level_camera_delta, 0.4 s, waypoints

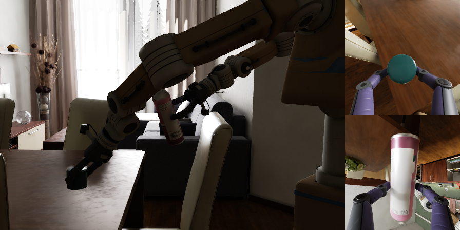R -10 156 1139, -76 49 -43, 53 8 -85, 49, tips 0 -32 145, 0 33 146. L -264 323 1010, -59 76 26, 41 0 91, 49, tips 0 32 145, 0 -33 146. Camera 1224, 0 14 99, 100 -1 0

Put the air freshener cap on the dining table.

R500500500500500500485t500535486i500450476 L497579500501500501486t500467487i500548477
